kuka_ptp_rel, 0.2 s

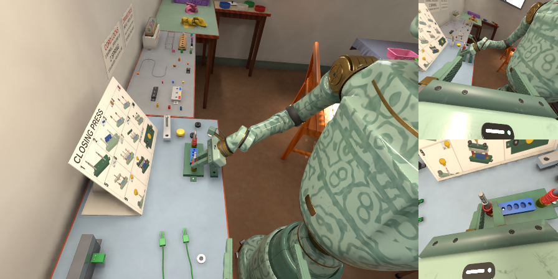R joints 3 33 -28 116 14 -67 -117, 469 -239 61, 77 1 -64, 0 -100 0, 18. L joints 18 37 0 114 154 -107 163, 358 172 315, -14 -97 -18, -99 12 10, 110. Torso joints 376. Base. Camera 503 326 738, -10 -71 -70, -99 4 10

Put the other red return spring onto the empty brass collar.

R: PTP_REL {A1 0.08, A2 -0.08, A3 -0.10, A4 -0.24, A5 -0.14, A6 0.16, A7 0.00}
R: GRIP(12.7)
